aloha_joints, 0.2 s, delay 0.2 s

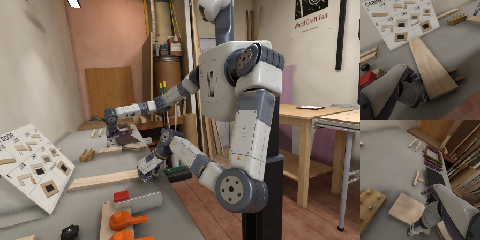R joints 47 52 -49 72 27 -89 111, 598 -544 63, 17 -1 -98, -7 -100 0, 68, tips 15 -9 124, 15 103 125, 7 44 74, -10 41 66, -21 39 60. L joints 22 21 -67 117 0 -75 77, 398 -57 15, -2 -34 -94, -100 6 0, 18, tips 15 -24 124, 15 -70 125, 6 -44 74, -10 -40 66, -22 -39 60. Torso joints 785. Base. Camera 428 682 386, -24 -95 -18, -96 26 -8
[0.388, 0.360, -1.169, 2.040, 0.001, -1.315, 1.341, 0.19, 0.015, -0.024, 0.124, 0.015, -0.070, 0.125, 0.006, -0.044, 0.074, -0.010, -0.040, 0.066, -0.022, -0.039, 0.060, 0.818, 0.902, -0.861, 1.253, 0.466, -1.548, 1.939, 0.71, 0.015, -0.009, 0.124, 0.015, 0.103, 0.125, 0.007, 0.044, 0.074, -0.010, 0.041, 0.066, -0.021, 0.039, 0.060, 0.785, 0.000, 0.000, 0.000]

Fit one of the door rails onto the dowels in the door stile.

[0.387, 0.360, -1.169, 2.039, 0.000, -1.313, 1.341, 0.20, 0.015, -0.023, 0.124, 0.016, -0.070, 0.126, 0.006, -0.044, 0.074, -0.010, -0.040, 0.066, -0.021, -0.039, 0.060, 0.783, 0.869, -0.868, 1.197, 0.441, -1.487, 1.959, 0.70, 0.015, -0.009, 0.124, 0.015, 0.103, 0.125, 0.007, 0.043, 0.074, -0.010, 0.041, 0.065, -0.021, 0.039, 0.060, 0.785, 0.000, 0.000, 0.000]
